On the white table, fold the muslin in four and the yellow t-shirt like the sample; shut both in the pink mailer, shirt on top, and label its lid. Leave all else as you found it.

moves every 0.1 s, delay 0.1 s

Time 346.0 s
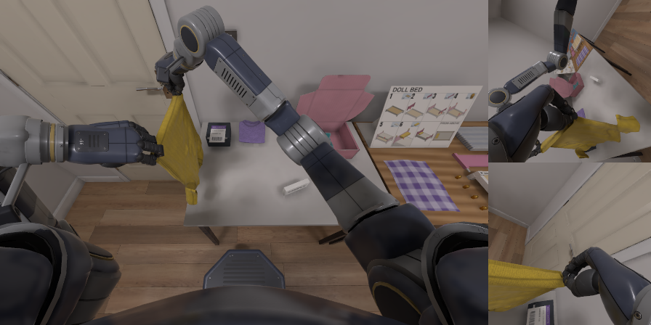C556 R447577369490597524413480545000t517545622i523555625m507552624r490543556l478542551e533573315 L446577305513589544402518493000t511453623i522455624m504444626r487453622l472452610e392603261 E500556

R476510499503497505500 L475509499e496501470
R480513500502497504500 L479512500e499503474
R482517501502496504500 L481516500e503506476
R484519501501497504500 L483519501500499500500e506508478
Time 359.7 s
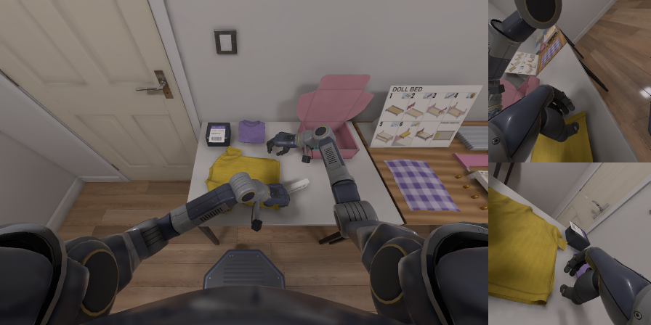C556 R536657372479596517409474534025t515527624i523567625m506567625r490540566l478539559e576617282 L530657308504599514400505492025t515473624i521433625m504433625r487432622l473431609e432625271 E500556

R503492497t500499500 L496492498
R502494498 L495495498500499500500
R501495498499501499500t500499500 L492495498500498500500t500501500m500499500r500499500l500499500
R502495497498503498500 L488493497499497501500
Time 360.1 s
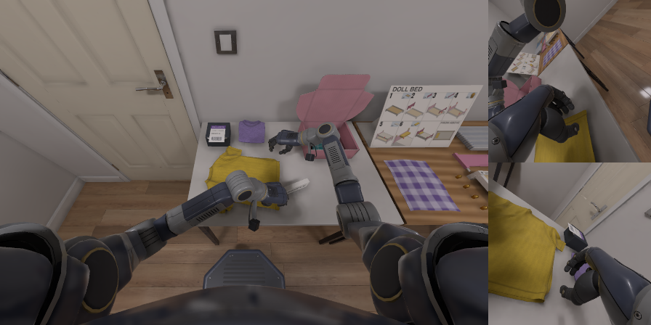C556 R538654371479596517409474534028t515525624i523568625m506568625r490540566l478539559e577616281 L527654307504599514401505491028t515475624i521432625m504432625r487431622l472429609e431625271 E500556

R503493496498504498500i500501500m500501500 L483492497499495501500t500502500i500499500m500498500r500498500l500498500
R504491495498505498500 L477489496499494501500m500499500r500499500l500499500
R506489494497505498500t500499500i500501500m500502500 L472487495498493501500i500498500m500499500r500498500l500498500
R507489493496506498500i500501500m500501500 L470487495498492502500m500499500r500499500l500499500e495504476
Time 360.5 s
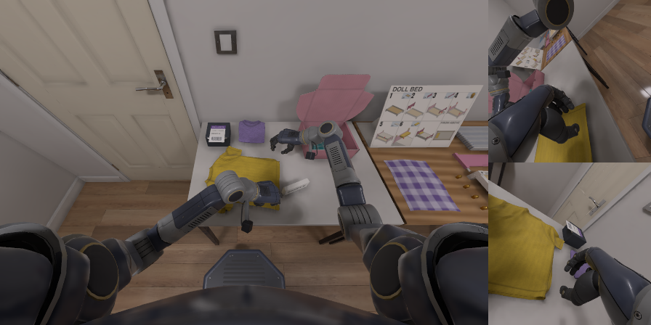C556 R540651370483597514411478541030t515525624i523569625m506569625r490540566l478539559e578617280 L519650306502599512401504484031t515476624i521431625m504430625r487430622l472428609e430627264 E500556

R506489493496506497500t500498500i500501500m500501500 L470489496498492502500t500502500i500498500m500498500r500498500l500498500e495502478
R506491492497506497500 L469491495498492502500r500499500l500499500e491501481
R506492491497506497500i500501500m500501500 L468492495498491502500i500498500r500499500l500499500e484498486
R506492491496506497500i500501500 L468495496498492501500m500499500l500499500
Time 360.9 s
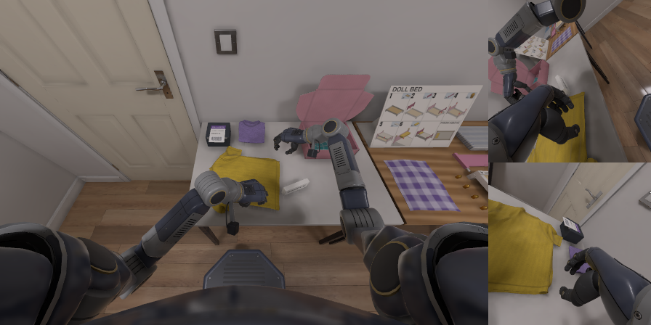C556 R543647367488599511415484550032t515523624i523570625m506570625r490540566l478539559e579618278 L506645305499600510404502471034t515478624i522429625m504428625r487428622l472426609e427628253 E500556

R506493491496506497500t500499500i500502500m500502500 L468497495498493501500t501501500m500499500r500499500
R506495490497506498500m500501500 L468498495499492500500l500499500
R506495489497506498500t500498500m500501500 L468498495499492499500t500502500i499499500m500499500r500499500l500499500
R506496488497507498500i500501500m500501500 L468498495498493499500
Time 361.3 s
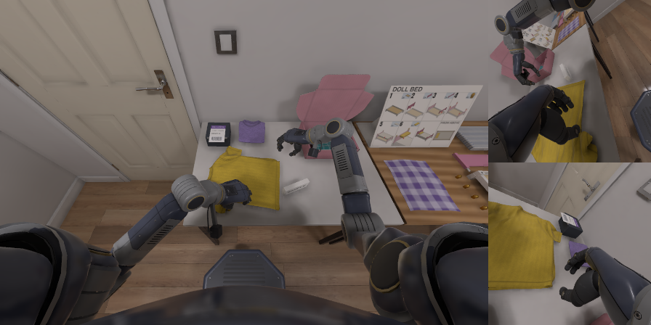C556 R547645363492599506419490558035t515522624i523572625m506572625r490540566l478539559e580619275 L492644303498600508409501460036t515479624i521427625m504427625r487427622l472425609e414623249 E500556

R506497488498507498500i500501500 L468498495498493500500i500499500m500499500r500499500l500499500e476484480
R507497487499507499500m500501500 L468498495498492500500l500499500e475481479
R507497486499507499500t501498500i500501500m500502500 L468498496499492499500t500501500i500499500m500499500r500498500l500498500e467472484
R506498486499507499500i500501500 L468498496499493499500m500499500r500499500e463464488
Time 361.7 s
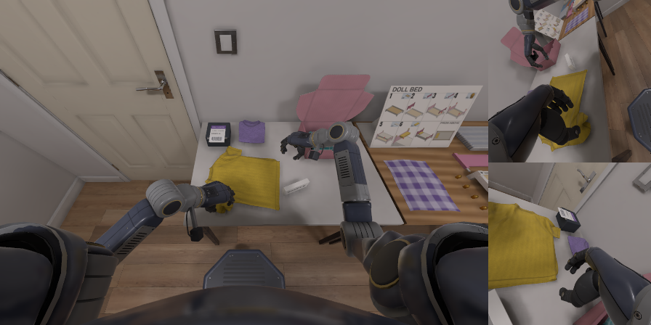C556 R550643358495600504426493567037t514521624i523573625m506573625r490540566l478539559e579621270 L478643301498600505414501449039t515480624i521426625m504426625r487426622l472424609e401615241 E500556

R506498485498507498500i500502500 L467499496498493499500t500502500i500499500m500499500r500499500e464459489
R506498484498507498500t500499500 L467499496498492499500i500499500m500499500e468455488
R506498484499507499500t500499500m500501500 L468499496499492500500i500499500m500499500r500499500l500499500e472453487
R507498483499507499500t500499500 L468499496499493500500i500499500m500499500e475450488
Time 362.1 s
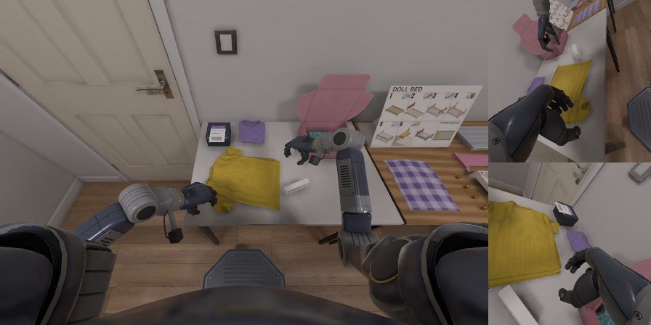C556 R552643351497600503434496575041t515519624i524575625m507575625r490540566l478539559e576624264 L464642300499600502420501440042t515482624i521425625m504425625r487425622l472423609e385597235 E500556

R506499483498507499500t500498500i500501500m500501500 L469500496499493499500t500501500i500499500m500499500r500499500e480449490
R505499485498506499500t500499500 L473500497499493499500e485455493
R504499487499505499500 L478500497499495500500e490463497
R504500491499503499500 L485500498499497500500e493473499
